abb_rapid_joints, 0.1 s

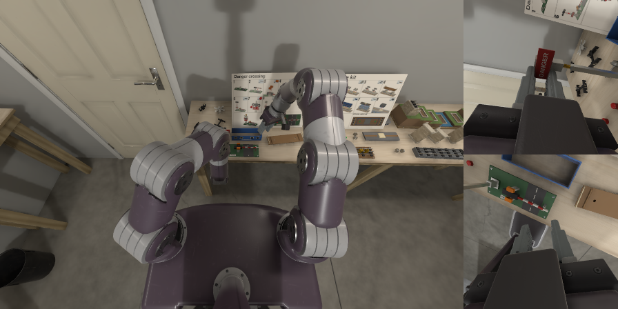R joints 2 48 13 79 21 43 -49, 536 -153 178, 0 24 -97, 51 -84 -21, 33. L joints -31 44 63 77 33 -94 -88, 515 54 189, 100 2 1, 1 0 -100, 20. Torso joints 853. Base. Head 0 60. Camera 10 -1 862, 49 0 -87, 0 -100 0
T_ROB_R: MoveAbsJ [2.2,47.9,12.8,79.1,21.0,42.7,-48.6], vmax, fine, tool0;
T_ROB_R: g_MoveTo 32.9;
T_ROB_L: MoveAbsJ [-31.2,43.9,63.1,76.7,32.6,-93.5,-87.7], vmax, fine, tool0;
T_ROB_L: g_MoveTo 19.9;
Set_torso [853.0];
Set_base [0.0,0.0,0.0];
Set_head [0.1,60.2];

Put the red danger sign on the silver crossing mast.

T_ROB_L: MoveAbsJ [-31.3,45.1,63.0,75.8,32.9,-93.6,-87.8], vmax, fine, tool0;
T_ROB_L: g_MoveTo 0.3;
Set_base [0.0,0.1,0.0];
Set_head [0.2,60.1];
